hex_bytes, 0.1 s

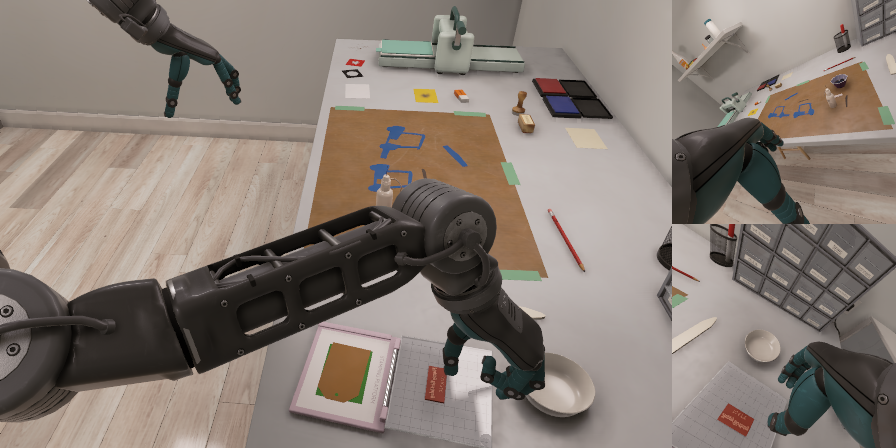R 170 494 375, -17 99 4, 96 17 -24, 44, tips 15 17 124, 23 76 126, 7 77 126, -10 40 66. L -222 389 851, 0 100 0, -86 0 -52, 96, tips 15 12 123, 21 -106 124, 4 -106 125, -13 -107 122. Base. Camera 1336, 1 60 80, 100 -2 0

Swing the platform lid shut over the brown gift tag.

7FF8638958DE80881989F800800800800800800800800800800800800800800800800800800000800800800800800800800800800800800800800800800
